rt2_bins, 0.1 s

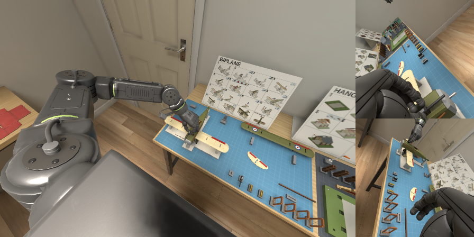R 301 -449 1045, 0 0 -100, 50 87 0, 50, tips 13 8 104, 20 70 105, 5 70 105, -8 34 55, -18 33 50. L 413 157 929, 1 -3 -100, -8 100 -3, 6, tips 13 -30 104, 21 -49 106, 5 -49 105, -9 -36 47, -18 -35 43. Base. Head 32 53. Camera 116 38 1436, 52 32 -79, 52 -85 0

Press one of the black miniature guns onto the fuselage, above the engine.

0 128 128 128 128 128 128 96 128 128 128 128 128 128 128 128 128 128 128 128 128 128 128 128 123 134 128 128 128 204 128 129 128 128 126 128 128 127 128 128 129 130 128 128 129 128 128 128 128 128
